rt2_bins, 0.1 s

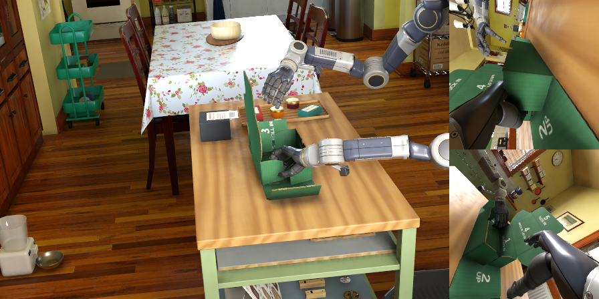R 617 -167 154, 43 35 -83, 19 86 47, 96, tips 15 -12 123, 22 105 124, 4 106 125, -12 106 121, -28 103 103. L 641 135 28, 67 -13 -73, -6 97 -23, 0, tips 20 -56 115, 24 -65 125, 4 -70 125, -12 -71 122, -28 -73 109. Base. Camera 778 1797 866, 1 -91 -40, -100 2 -7

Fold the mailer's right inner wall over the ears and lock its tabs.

0 136 111 118 140 125 123 0 128 128 128 128 128 128 128 128 128 128 128 128 128 128 128 128 128 128 128 128 128 255 128 128 128 128 128 128 128 128 128 128 128 128 128 128 128 128 128 128
